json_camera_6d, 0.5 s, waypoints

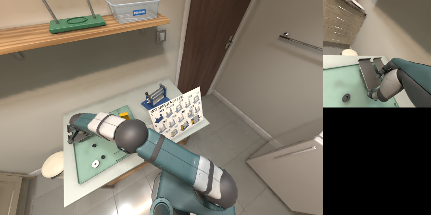R -501 167 696, -1 63 78, -90 -35 27, 21, tips 15 22 125, 15 72 125, 7 44 74. Base. Camera 803, 0 -60 -80
{"arm": {"position": [-0.501, 0.167, 0.696], "rotation": [-0.441, 0.693, -0.570, -0.897, -0.350, 0.268], "gripper": 0.021, "thumb": [0.015, 0.022, 0.125], "index": [0.015, 0.072, 0.125], "middle": [0.007, 0.044, 0.074]}, "base": [0.000, 0.000, 0.000]}

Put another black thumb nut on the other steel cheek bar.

{"arm": {"position": [-0.484, 0.250, 0.741], "rotation": [-0.350, 0.748, -0.563, -0.937, -0.279, 0.212], "gripper": 0.021, "thumb": [0.015, 0.022, 0.125], "index": [0.015, 0.072, 0.125], "middle": [0.007, 0.043, 0.074]}, "base": [0.000, 0.000, 0.000]}
